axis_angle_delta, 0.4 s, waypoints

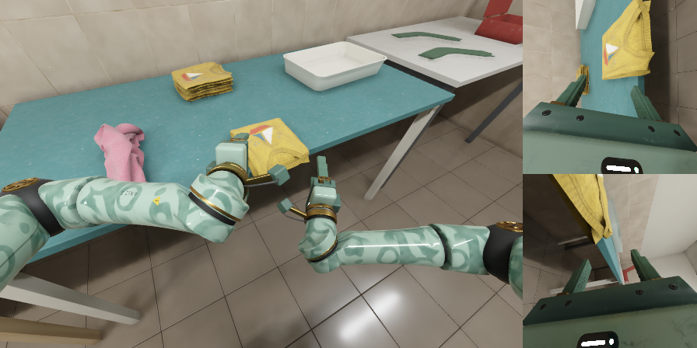R 589 -151 12, 99 -14 0, 0 -1 100, 72. L 553 38 102, 90 -11 -42, -42 2 -91, 80. Base. Head 0 49. Camera 226 0 417, 66 0 -75, 0 -100 0

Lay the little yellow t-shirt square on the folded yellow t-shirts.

right position: 0.6 0.2 -0.4; gripper: 7.6
left position: -1.5 -3.9 -3.5; rotation: -0.06 -0.89 -0.46 9.5
base: 0.0 0.0 0.0
head: -0.1 0.0
